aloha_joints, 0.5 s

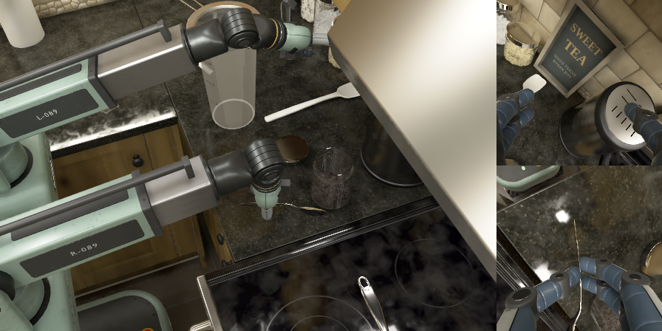R joints 0 95 87 16 -88 -65, 584 -100 80, 12 28 -95, 39 87 30, 0, tips 0 -6 144, 12 7 146, -12 8 145. L joints -10 105 156 -22 -50 152, 803 103 290, 84 14 -52, 44 -74 51, 103, tips 0 61 145, 12 -59 147, -12 -60 146. Torso joints 674. Camera 354 -750 1045, 18 61 -77, 94 -34 -5
[-0.183, 1.833, 0.156, -0.385, -0.877, 2.650, 0.81, 0.000, 0.061, 0.145, 0.012, -0.059, 0.147, -0.012, -0.060, 0.146, -0.006, 1.658, 0.087, 0.280, -1.534, -1.141, 0.00, 0.000, -0.006, 0.144, 0.012, 0.007, 0.146, -0.012, 0.008, 0.145, 0.674]

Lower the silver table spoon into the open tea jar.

[-0.183, 1.833, 0.156, -0.385, -0.877, 2.650, 0.82, 0.000, 0.061, 0.145, 0.012, -0.059, 0.147, -0.012, -0.059, 0.146, 0.085, 1.759, 0.122, 0.613, -1.501, -0.683, 0.00, 0.000, 0.005, 0.139, 0.012, -0.004, 0.141, -0.012, -0.003, 0.140, 0.674]
